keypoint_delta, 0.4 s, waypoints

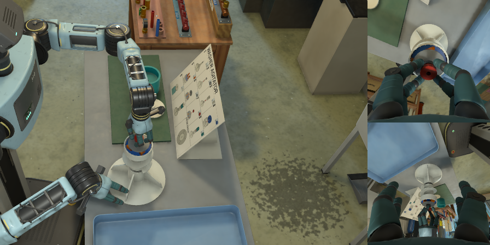R -105 1175 637, 16 91 39, -93 0 37, 112, tips 19 -66 131, 19 66 131, -19 66 131, -19 -66 131. L -9 1229 865, 0 100 0, 53 0 -85, 16, tips 19 16 131, 19 -17 130, -19 -16 130, -19 17 130. Base. Camera 1516, 9 79 61, 99 -12 0

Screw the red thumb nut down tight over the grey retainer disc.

R500500500500500499500500499m500500500 L500500501518500513482500485t500502501i500499501m500498502r500501501 B500500500
